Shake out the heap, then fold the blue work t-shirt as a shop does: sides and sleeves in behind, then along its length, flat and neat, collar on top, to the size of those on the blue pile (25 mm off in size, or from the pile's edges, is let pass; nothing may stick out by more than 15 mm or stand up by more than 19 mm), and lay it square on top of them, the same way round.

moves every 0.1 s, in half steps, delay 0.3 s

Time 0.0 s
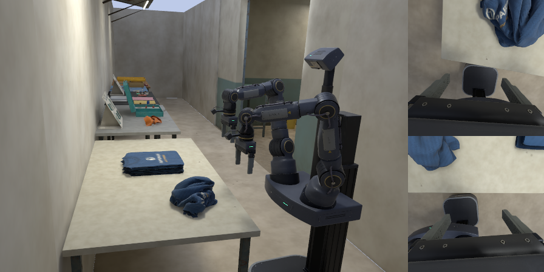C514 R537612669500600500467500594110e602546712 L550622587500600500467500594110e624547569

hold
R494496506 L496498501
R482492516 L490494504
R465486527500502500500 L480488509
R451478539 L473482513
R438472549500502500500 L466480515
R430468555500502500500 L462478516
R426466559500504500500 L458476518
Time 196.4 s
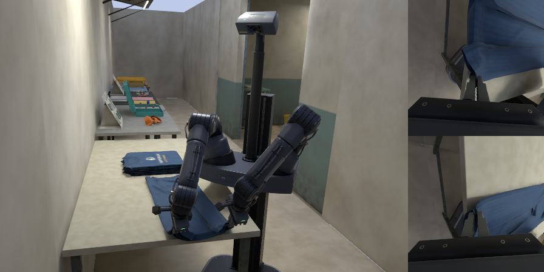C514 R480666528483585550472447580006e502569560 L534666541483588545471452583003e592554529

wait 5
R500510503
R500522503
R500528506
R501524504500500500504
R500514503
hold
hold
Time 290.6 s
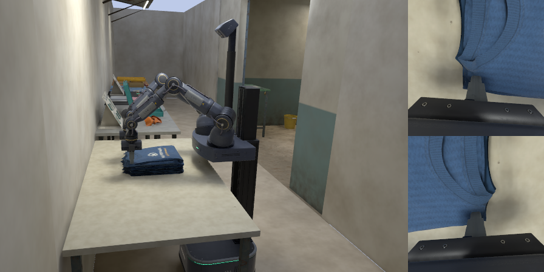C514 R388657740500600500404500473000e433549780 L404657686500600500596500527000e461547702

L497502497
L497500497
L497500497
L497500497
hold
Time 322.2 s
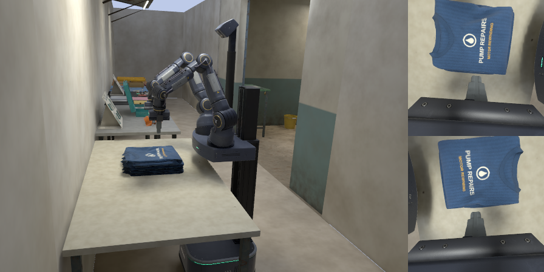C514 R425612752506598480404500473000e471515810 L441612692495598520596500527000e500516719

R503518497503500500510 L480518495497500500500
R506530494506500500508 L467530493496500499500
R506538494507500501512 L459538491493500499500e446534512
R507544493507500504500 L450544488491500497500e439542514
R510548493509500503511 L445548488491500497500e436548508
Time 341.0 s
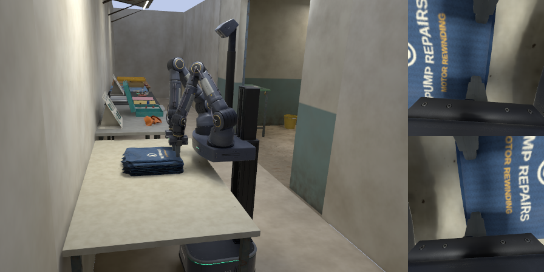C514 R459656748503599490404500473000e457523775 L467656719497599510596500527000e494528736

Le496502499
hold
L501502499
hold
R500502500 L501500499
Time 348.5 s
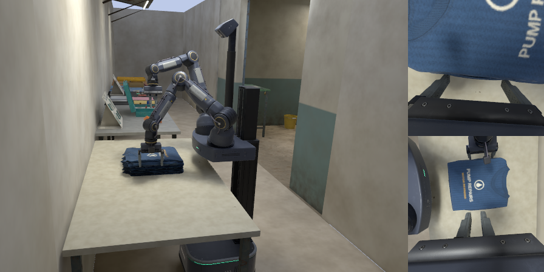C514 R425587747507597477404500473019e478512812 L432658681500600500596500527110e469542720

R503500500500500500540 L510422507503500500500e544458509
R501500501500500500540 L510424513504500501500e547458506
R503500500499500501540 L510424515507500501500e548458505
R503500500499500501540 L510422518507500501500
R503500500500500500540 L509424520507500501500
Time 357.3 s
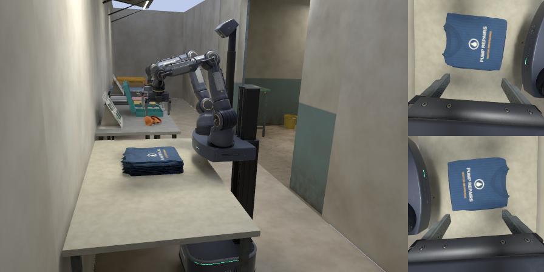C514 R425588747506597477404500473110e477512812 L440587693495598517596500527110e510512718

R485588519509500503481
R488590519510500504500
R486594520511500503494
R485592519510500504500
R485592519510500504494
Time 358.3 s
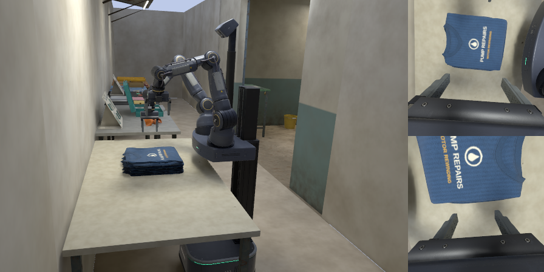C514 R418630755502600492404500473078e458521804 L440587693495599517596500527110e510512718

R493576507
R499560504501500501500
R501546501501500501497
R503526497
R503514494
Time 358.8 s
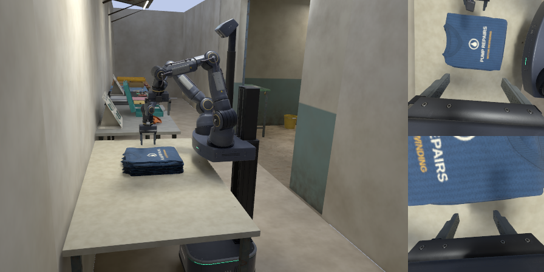C514 R415652759500600500404500473072e445531795 L440587693495598517596500527110e510512718

R503504491
R506502489
R504500487
R506500489
R506500489
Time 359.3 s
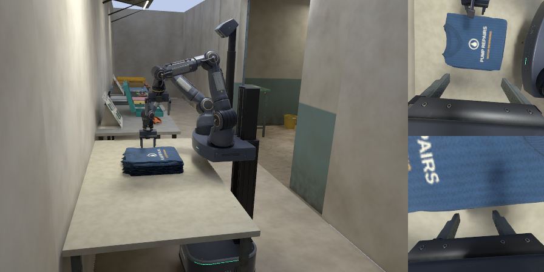C514 R415659758500600500404500473069e442535792 L440587693495598517596500527110e510512718

R506500489
R503500489
R503500489
R503500491
R504500493
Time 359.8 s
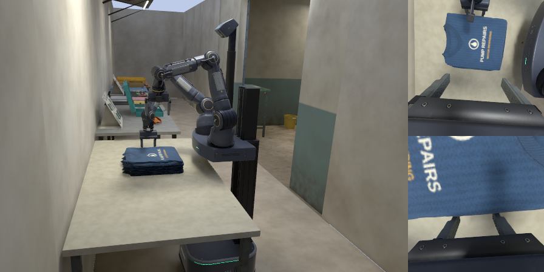C514 R416659755500600500404500473069e442535789 L440587693495598517596500527110e510512718

hold
R503500497
hold
hold
hold
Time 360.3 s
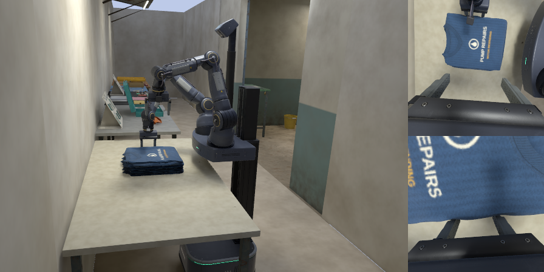C514 R416659753500600500404500473069e442535788 L440587693495598517596500527110e510512718

R501500501
R500500506
R499500513
R497496517
R498482525
R498464528
R502444521
R506428508500500500505
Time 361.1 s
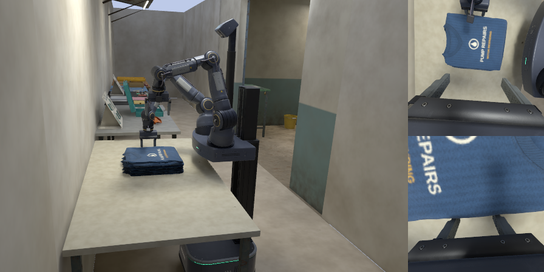C514 R416659755500600500404500473069e442535790 L440587693495598517596500527110e510512718

R510422498497500500500
R513420493496498499511
R514422491494500497500
R514422489494500497517
R513422487494500497500
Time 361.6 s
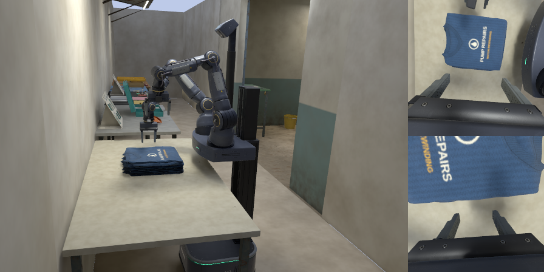C514 R416644759500600499404499473069e450527798 L440587693495598517596500527110e510512718

R513420487493500499505
R513420487493500499500
R514424489494500497506
R514424489493500496500
R513422487491500497506
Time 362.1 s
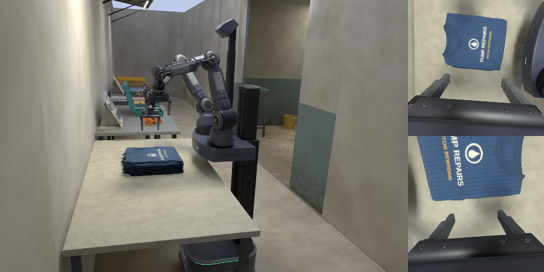C514 R419623756501600494404500473091e462519805 L440587693495598517596500527110e510512718

R513420487493500499500
R514422489494500497504
R513428490494500497500
R511436489494500497503
R508450491496500499500
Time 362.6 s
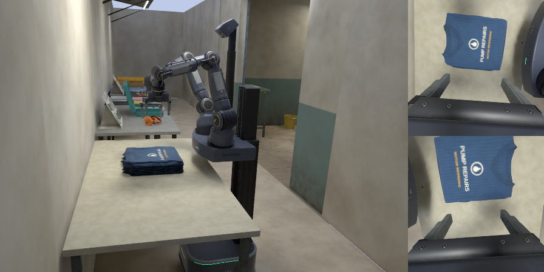C514 R422603753503599488404500473103e473514810 L440587693495598517596500527110e510512718

R507466496
R506482497
R503494497
hold
hold
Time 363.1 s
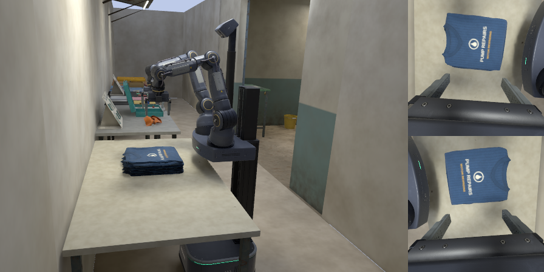C514 R424588751505599484404500473110e478512811 L440587693495598517596500527110e510512718

L501516496
L501534493499500499500
L498554487496500499500
L497566486493500499500e466516512
L497580483493500499500e458522515
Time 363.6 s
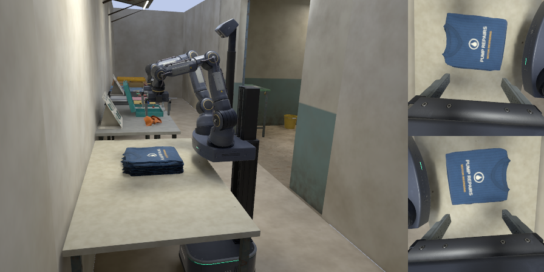C514 R424587751505599484404500473110e478512811 L440588692495598517596500527110e510512718

L497586480493500499500e453524511
L497592477493500499500e449526506
L497592477493500499500e446530504
L497592480493500499500e446532504
L497592480493500499500e445536502
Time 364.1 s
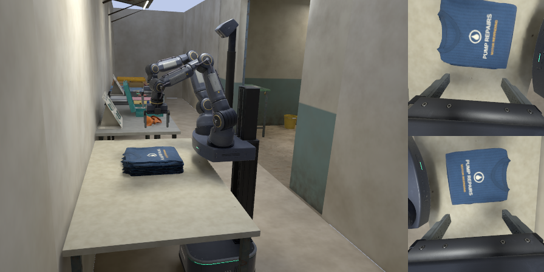C514 R424587751505599484404500473110e478512811 L439606689497599512596500527110e501516720

L497590480493500499500e445538499
L498592479493500499500e442542497
L497592480493500499500e443546495
L497590480493500499500e443548492
L497582486494500500500e450546491
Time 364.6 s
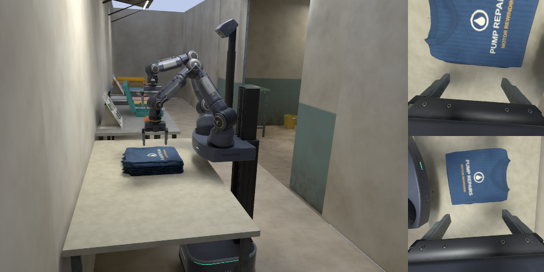C514 R424587751505599484404500473110e478512811 L437630683499600505596500527110e486525721

L498574490e459540491
L501562496e469534489
L501544499e479524490
L500524503e489512497
L499514507e494506503
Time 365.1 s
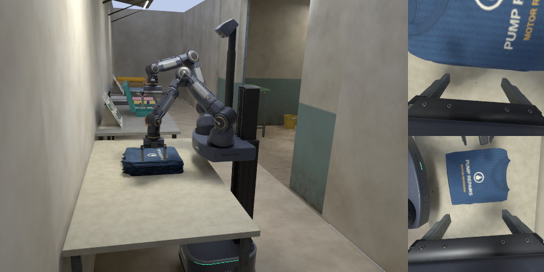C514 R424587751505599484404500473110e478512811 L436652679500600501596500527110e472537719

L499506510e500502506
L500504511e502502507
L499500513e504500510
L497500514e503500511
L497500514e503500511
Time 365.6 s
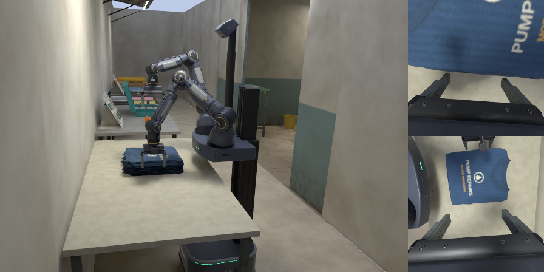C514 R424587751505599484404500473110e478512811 L436659680500600500596500527110e469541718

L499500513e503500511
L499500513e503500508
L499500510e503500506
L500500508e503500506
L500500508e503500506
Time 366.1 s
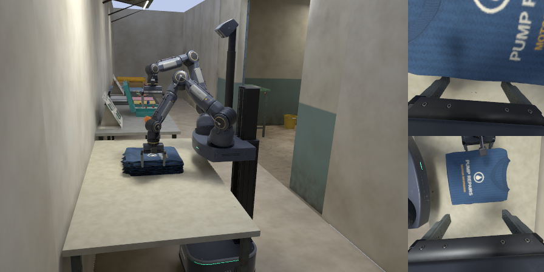C514 R424587751505599484404500473110e478512811 L435659683500600500596500527110e470541721

Le503500506
L499500504
hold
L501500501
hold
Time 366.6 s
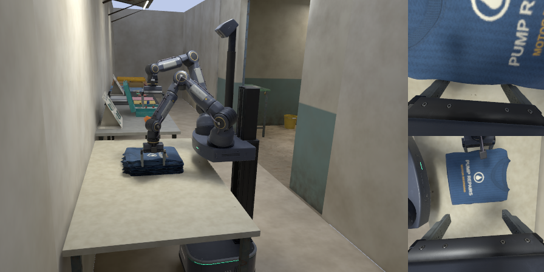C514 R424587751505599484404500473110e478512811 L435659685500600500596500527110e470541722

hold
L503502497
L504502493
L504500487
L505496483
L508484474
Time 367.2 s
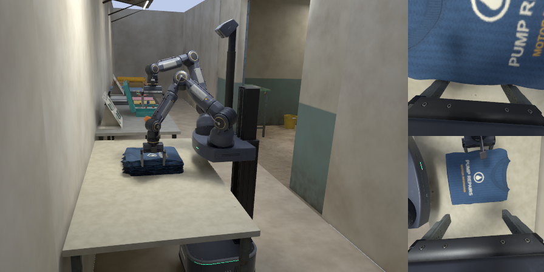C514 R424587751505599484404500473110e478512811 L435659685500600500596500527110e470541722

L511468469
L510446476
L508430491
L506420506e544460518
L506420511503500500500e546462519
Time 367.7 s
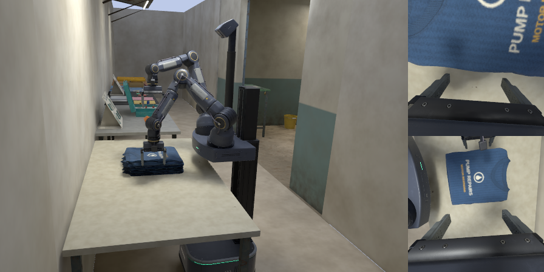C514 R424587751505599484404500473110e478512811 L436655680500600501596500527110e471539718

L504422516504500501500e545462511
L506420517507500501500e550460504
L506420520507500501500e551462502
L506422520507500501500e550466501
L506422520507500501500e550468501
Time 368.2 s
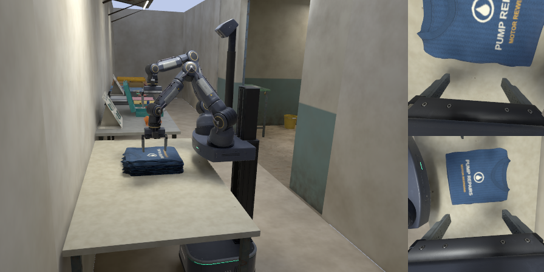C514 R424587751505599484404500473110e478512811 L437634681499600503596500527110e482528721

L506424517507500501500e547472498
L504424518507500501500e545474497
L504422518507500501500e544476495
L507422518507500501500e542478494
L506420520507500501500
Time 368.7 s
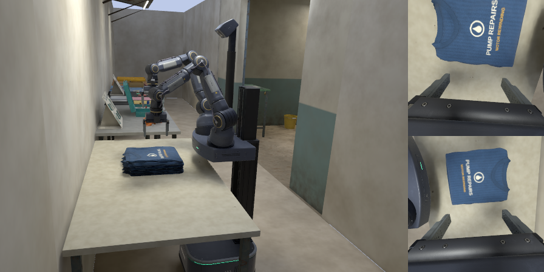C514 R424587751505599484404500473110e478512811 L438613686497600509596500527110e495519721

L506430517506500503500
L504436516504500501500
L504450513504500501500e521492495
L504464510
L503482506503500500500
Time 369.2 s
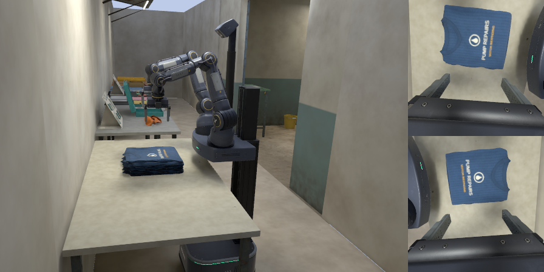C514 R424587751505599484404500473110e478512811 L439594691495599515596501527110e507513719

hold
hold
hold
hold
hold
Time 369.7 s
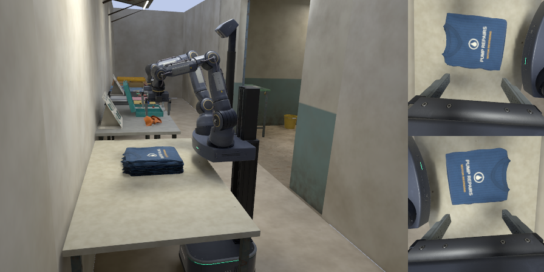C514 R424587751505599484404500473110e478512811 L440587693495598517596500527110e510512718

hold
hold
hold
hold
hold
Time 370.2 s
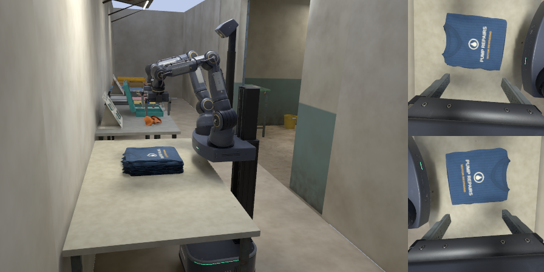C514 R424587751505599484404500473110e478512811 L440587693495598517596500527110e510512718

hold
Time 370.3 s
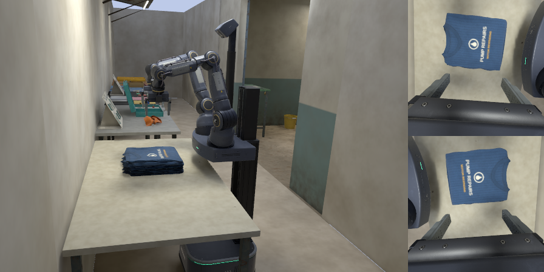C514 R424587751505599484404500473110e478512811 L440587693495598517596500527110e510512718

hold
hold
hold
hold
hold
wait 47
done
